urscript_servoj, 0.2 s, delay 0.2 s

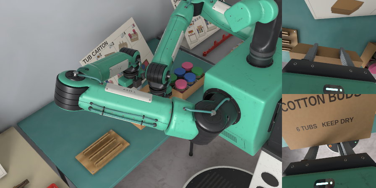R joints 107 -8 -104 107 -78 71 -70, 348 160 118, 0 -1 -100, 1 -100 1, 64. L joints 113 39 -119 117 -80 70 72, 502 161 118, 0 0 -100, 0 -100 0, 64. Torso joints 578. Base. Camera -246 776 1028, 55 -48 -68, -71 -71 -7
servoj([1.8688, -0.1399, -1.8093, 1.8603, -1.3534, 1.2311, -1.2208]) # right
rq_move(105) # right
servoj([1.9639, 0.6720, -2.0717, 2.0409, -1.3995, 1.2164, 1.2579]) # left
rq_move(106) # left
set_torso([0.578])
set_base([0.000, 0.000, 0.0000])

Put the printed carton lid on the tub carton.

servoj([1.9567, 0.0573, -1.7452, 2.0144, -1.2751, 1.2827, -1.2610]) # right
rq_move(106) # right
servoj([2.0123, 0.5246, -1.9681, 1.9581, -1.2615, 1.2862, 1.3089]) # left
set_torso([0.577])
set_base([0.000, 0.000, 0.0002])
